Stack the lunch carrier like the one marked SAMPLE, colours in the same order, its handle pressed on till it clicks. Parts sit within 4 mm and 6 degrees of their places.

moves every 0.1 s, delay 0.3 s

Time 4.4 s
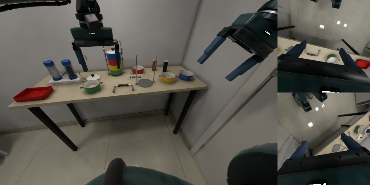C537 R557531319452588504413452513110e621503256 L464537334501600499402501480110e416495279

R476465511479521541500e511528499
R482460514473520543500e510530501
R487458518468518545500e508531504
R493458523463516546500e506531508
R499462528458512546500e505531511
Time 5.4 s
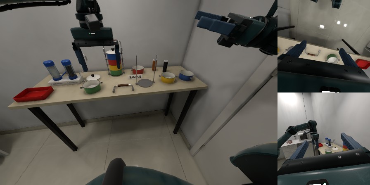C537 R542495340412470536535509593110e630535261 L464537334501600499402501480110e416495279

R478531534439494533500e492511530
R469542529435493530500e489507531
R467548520437495525500e488501529
R470551510440498519500e489496525
R474551500442501515500e490492522
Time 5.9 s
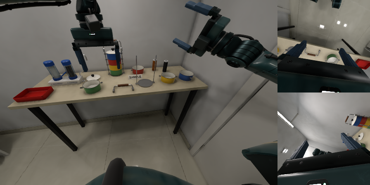C537 R533507359428476565490596525110e626544276 L464537334501600499402501480110e416494279

R479550492445505511500e490489519 Le500501500
R486547486448509507500e490487516 Le500502500
R494542480451511504500e490485513
R500538475454514501500e491483511
R505533471458516498500e491483510
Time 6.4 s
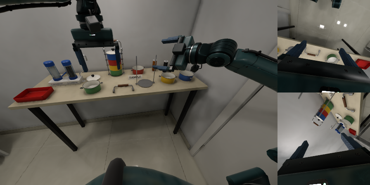C537 R520534358432531566463564432110e620539287 L464537334501600499402501480110e416495279

R510528469462517495500e493485508
R514524467465518493500e493483506
R517519466469518491500e493483505
R519514466473518489500e494484504
R520509468476517488500e494486504
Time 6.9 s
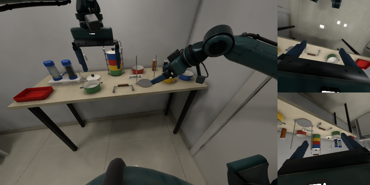C537 R522550344448573545443510419110e617532291 L464537334501600499402501480110e416494279

R521505470479516488500e494486502
R520503473483515488500e496486500
R519500476486514488500e496486500
R518498478488512489500e496489500
R516497482491510490500e497492500
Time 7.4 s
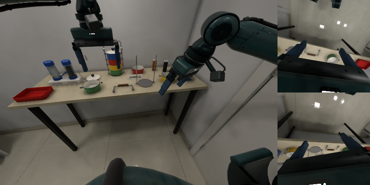C537 R534555325479596516417491444110e613522292 L464537334501600499402501480110e416494279

R513497485493508492500e497493500
R510497489494506494500e498494500
R507498492496504495500
R504499496498502497500
hold
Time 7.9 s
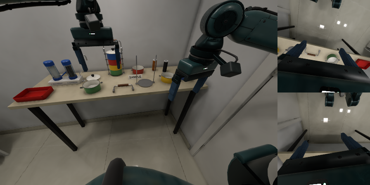C537 R542554316497600502408498461110e612518292 L464537334501600499402501480110e416495279

hold
R500500500
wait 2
B505502500
B515505499
B527510499
B537514498
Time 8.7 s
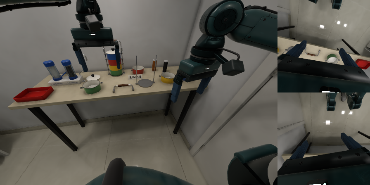C537 R543554315500600500407500463110e612518292 L464537334501600499402501480110e416495279

B546517498
B553519498
B558521498
B561522497
B561523497
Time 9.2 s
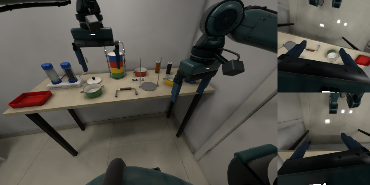C537 R543554315500600500407500463110e612518292 L464537334501600500402501480110e416495279

B559522497
B555520497
B548517498
B540515498
B530511499
